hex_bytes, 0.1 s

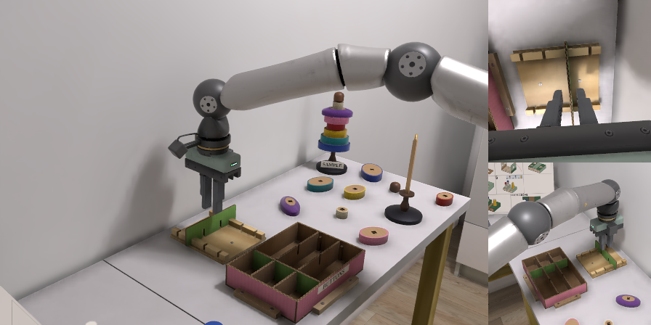R -48 527 1014, 0 100 0, -75 0 66, 20. Camera 599, 1 39 92, 100 -3 0

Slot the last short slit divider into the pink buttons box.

8017FE8B6800800800D1C
